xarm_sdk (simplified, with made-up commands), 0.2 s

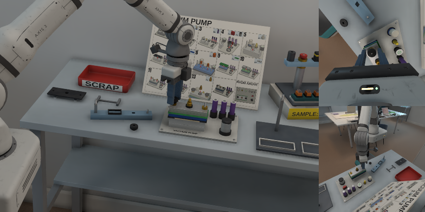R 455 -472 103, 0 -1 -100, 89 -46 0, 34. Base. Camera -1063 -479 863, 89 3 -46, 7 -99 7
arm.set_servo_cartesian([455.3, -472.0, 103.0, 179.8, 0.5, 62.4])
arm.set_gripper_position(266)
base.move(0.0, 0.0, 0.0)

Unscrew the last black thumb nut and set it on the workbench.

arm.set_servo_cartesian([454.6, -472.5, 102.6, 179.3, 0.3, 31.9])
